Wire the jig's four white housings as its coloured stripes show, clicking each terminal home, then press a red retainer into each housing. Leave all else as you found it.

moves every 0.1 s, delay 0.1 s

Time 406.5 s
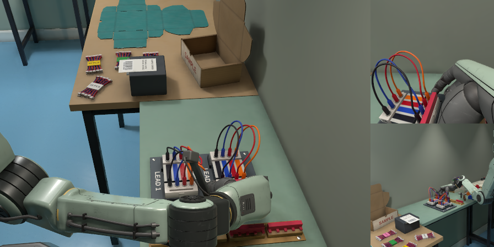C540 R526641376489567574599501513047t523512648i521602651m508555576r486552568e422620354

R502487489t498498500m500499507r500497507
R502487490t498498501
R501490492t498497501m500500507r500499506
R500494495m500499506r501499505
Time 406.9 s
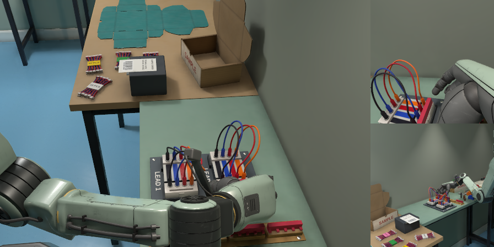C540 R526636371489567574599501513048t521510648i520603650m508553582r486549574e424619352

Ri500501500m500499506
Rt499499500r500499503
hold
R501499500t500501499i500497499r500500501
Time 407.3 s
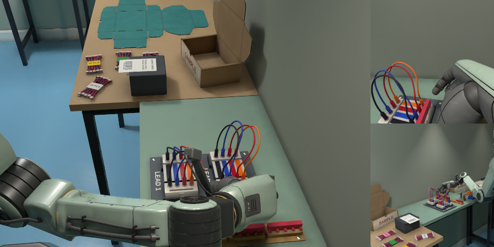C540 R526635370489567574599501513050t520509649i520604650m508552589r486548579e425619351

R501493499499498499500t500506494i500494494
R501488499497495497500t501511486i500491488
R502490497495491495500t502512482i502491484
R502494496494487494500t502508486i502491487
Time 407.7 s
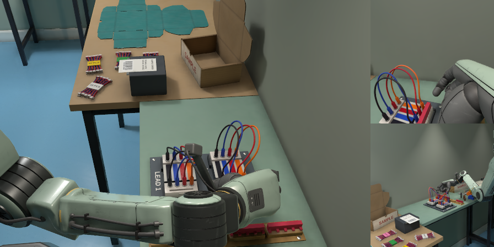C540 R527631370487569571598498519036t520518640i520595641m508552589r487548579e427617350

R503498495494486493500t501507492i502491492
R503502495494486492500t500509497i501490497
R503505495494486491500t500510499i501490499
R503505494493486491500t500507500i501490500
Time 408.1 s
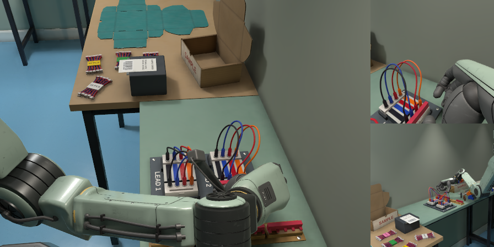C540 R528632367482577561591490540020t522528628i523583630m508552589r487548579e433613347

R503505494493486492500t501504500i501495500
R504505495494486492500t500505500i500496500
R504505495494486492500t500497499i500498499
R504505495494486492500t501504498i502491497m500500497r500501497
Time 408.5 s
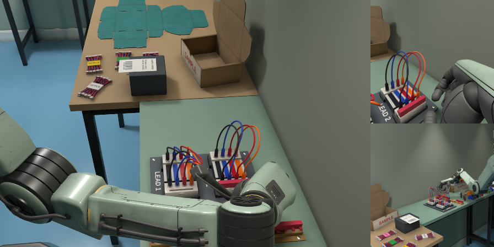C540 R529635364480585549578484560009t522535629i524575630m508552589r487548579e440607345

R504505495494486492500t500499500i500499500m500500501r500500501
R504504495493486492500t500502501r500500501
R504503495493486492500t500502501i499504502
R503501495493486492500t501505498i501496498m500500499r500500499
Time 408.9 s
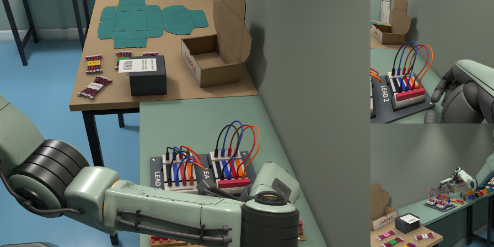C540 R531637361482592536561481577008t522536628i524573630m508552590r487548580e446601344

R502500494494486492500t500501500i500501500m499500500r499500500
R500499493494486492500t500500501r499500500
R499497493494486492500m500500501r500500501
R498497493494486492500
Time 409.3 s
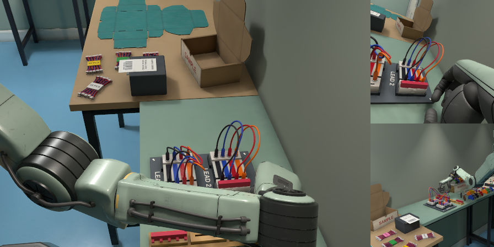C540 R532637358488596524540483590006t523538629i524574630m507552590r486548580e451597343

R498497492494486492500
R497498493494485493500
R498501494494485494500
R499504495494485495500
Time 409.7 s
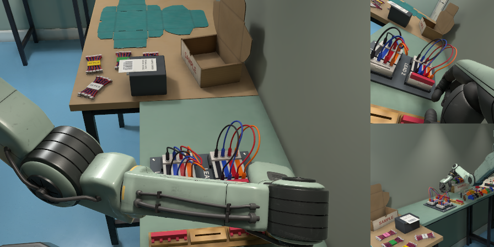C540 R531636354496599513516488598006t523538629i524575630m508552590r487548580e453594343

R499507497494485496500
R499509499494486497500
R499509500495489498500
R499506500496493499500
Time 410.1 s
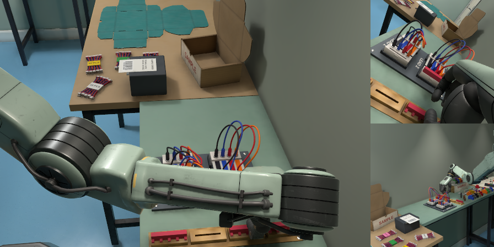C540 R531640353500600504494496600006t523538629i524575630m508552590r487548580e456591345

R499503500498496500500
hold
hold
R501504501500501500500
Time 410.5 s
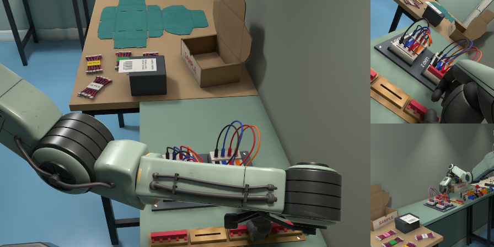C540 R531641352500600501489499599006t523538629i524575630m508552590r487548580e457590346

R501508501499501500500
R500509501499501500500
R500508500
R500508500
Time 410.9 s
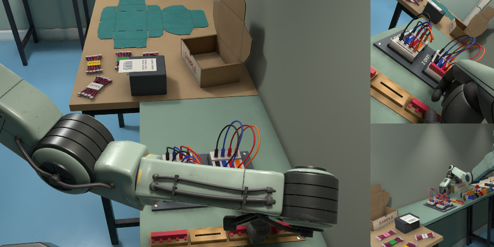C540 R531644353500600500490500600006t523538629i524575630m508552590r487548580e457590346

R500508500
R500507500
R500504500
hold
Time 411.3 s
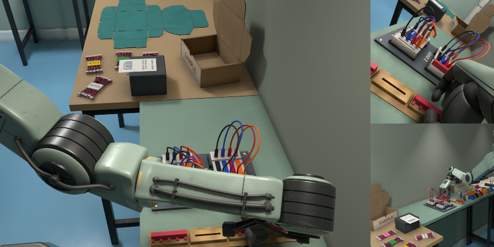C540 R531648353500600500490500600006t523538629i524575630m508552590r487548580e457590346

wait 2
Rt499505499i500497500
Rt499506499i500496500
Rt500506500i501496501
Ri500495500
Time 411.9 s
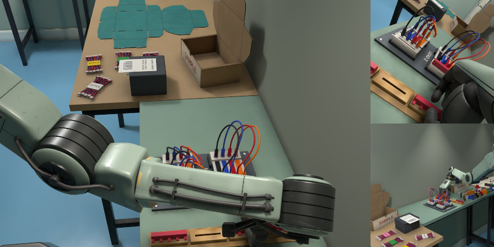C540 R531648353500600500490500600002t522541628i524572630m508552590r487548580e457590346

Ri500495500
Rt500497500i500495500
Rt500500499i500499499
Rt501504498i501498498m500500497r500500497
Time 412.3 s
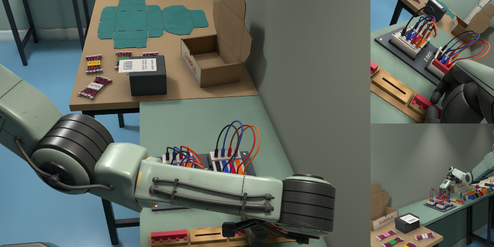C540 R531648353500600500490500600000t522543629i524568631m508552590r487548580e457590346

Rt501508496i501496497m500499496r500500496
Ri501495497
Rt501507497i501494497m500500496r500500496
Rm500500496
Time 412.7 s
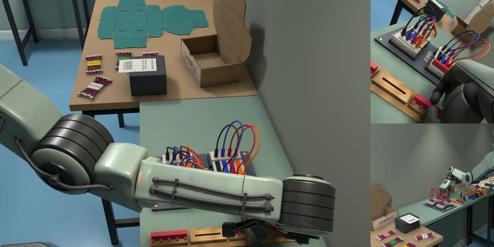C540 R531648353500600500490500600000t522544628i525568630m508552586r487548577e457590346

Rm500500496r500500497
Rm500500496r500501497
Rm500500496r500501497
hold
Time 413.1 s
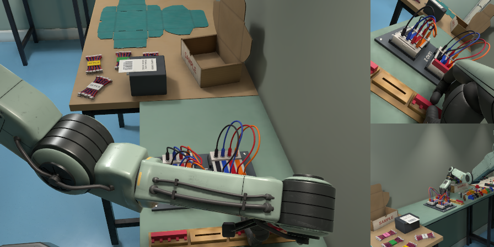C540 R531648353500600500490500600000t523544628i525568630m508552581r487549572e457590346

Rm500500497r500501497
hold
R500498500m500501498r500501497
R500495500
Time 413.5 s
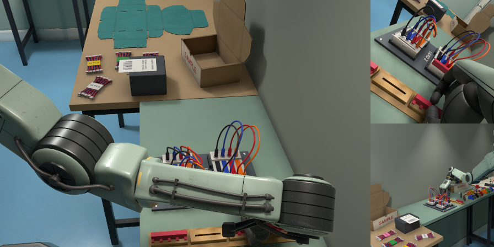C540 R531648353500600500490500600000t523544628i525568630m508552578r487550569e457590346

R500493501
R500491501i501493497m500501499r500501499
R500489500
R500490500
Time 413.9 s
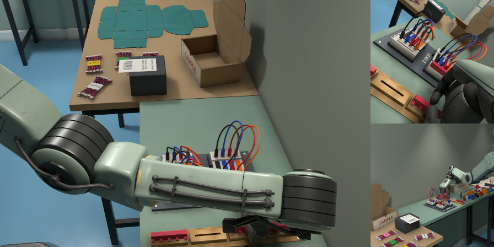C540 R531645353500600500490500600000t523547627i525565629m508553577r487551567e457590346

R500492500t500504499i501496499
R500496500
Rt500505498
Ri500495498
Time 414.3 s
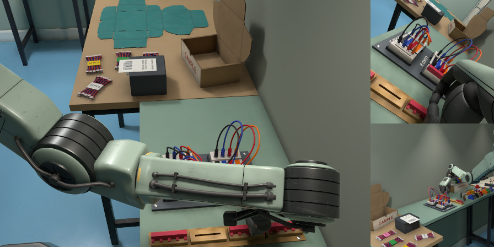C540 R531641353500600500490500600000t523548627i526563629m508554576r487552567e457590346

Rt500505498
Rt500503499i500498499m500500502r500500502
Rt500497500i499504500m500497504r500498506
Rt500491501i499511501m500499507r500499509
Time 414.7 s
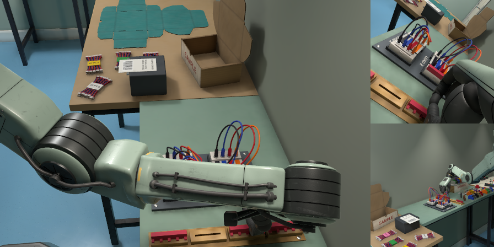C540 R531641353500600500490500600000t522548628i525563629m508553577r487551568e457590346

Rt500489502i499512501m500500511r500500508
Rt500492501i499509501r500499507
Rm500501506
Rt500500499i499500500r500498503
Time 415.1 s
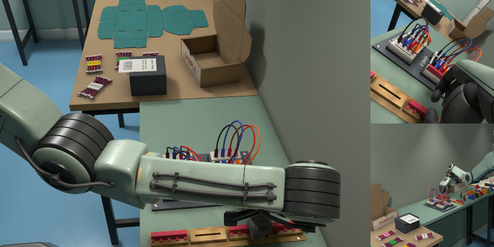C540 R531641353500600500490500600006t522538629i524575630m508552587r487550577e457590346

Ri500499500
hold
Rt500500501
R503498500501502499500
R506497500503506498500
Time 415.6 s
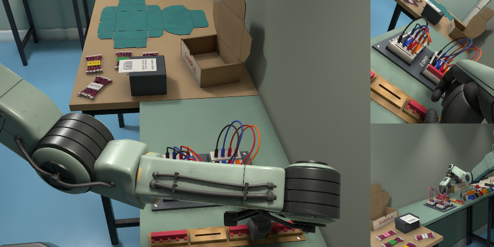C540 R532641353501600501491499600006t522538629i524575631m508553589r487548580e457590346

R506495500504508497500
R503494500503507496500
R497496500501502499500
R492501499498495502500
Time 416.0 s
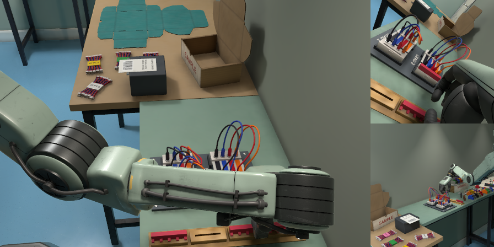C540 R533639353505600505500495600006t522538629i524575630m508553589r487548580e455592345

R493505499496492503500
R497507500496494503500
R499505501498496502500
hold
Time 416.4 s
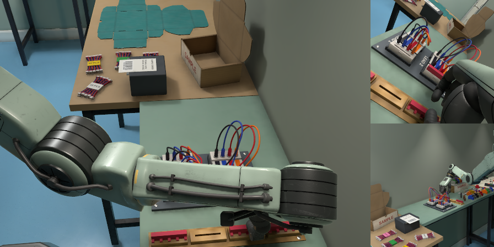C540 R531641353500600500491500600006t522538629i524575630m508553589r487548580e456591346

hold
R501503500
R501507500
R500508500
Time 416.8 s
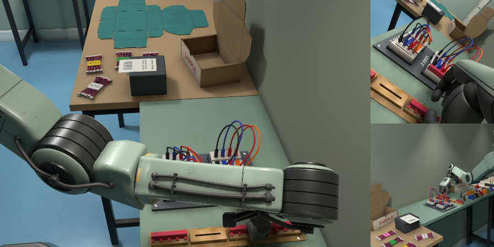C540 R531642353500600500490500600006t522538629i524575630m508553589r487548580e457590346

R500508500499501499500
R500508500
R500508500
R500506500
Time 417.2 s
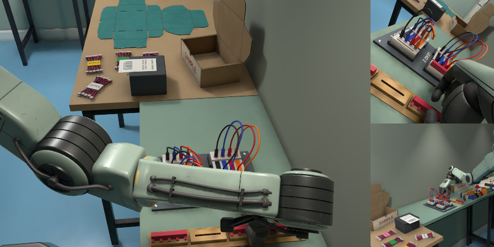C540 R531646353501600499491501600006t522538629i524575630m508553589r487548580e456591347

R501503500
R500502500
hold
hold
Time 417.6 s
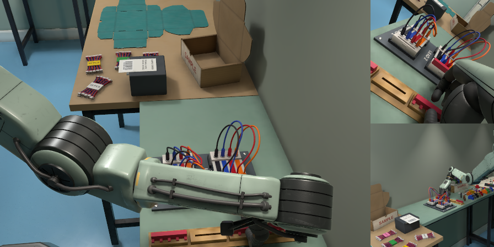C540 R531648353501600499491501600006t522538629i524575630m508553589r487548580e456591347

hold
Rt500503500i500497500
Rt500505500i500495500
hold
Rt500504500i501495500
Ri501495500
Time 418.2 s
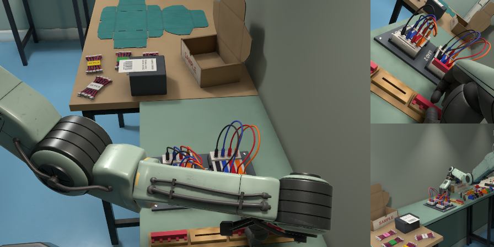C540 R531648353501600499491501600001t522542629i524571631m508553589r487548580e456591347

Rt500503500i501495500
Rt500500499i500499499
Rt500503497i500497497m500500498r500500497
Rt501506496i501495496m500500496r500500496
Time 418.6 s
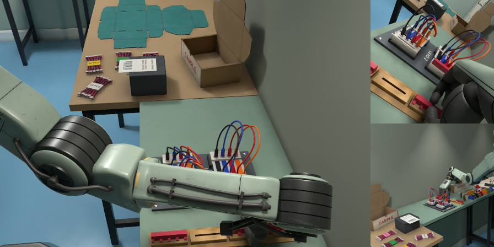C540 R531648353501600499491501600000t522543630i525567631m508553589r487548580e456591347

hold
Rt501507497i501494497m500500496r500500496
Rm500500496
Rm500500496r500500497
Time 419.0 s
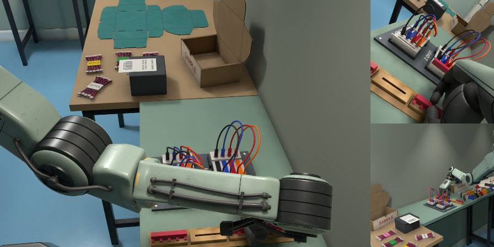C540 R531648353501600499491501600000t523543628i525567630m508553584r487548575e456591347

Rm500500496r500501497
hold
Rm500500496r500501497
hold
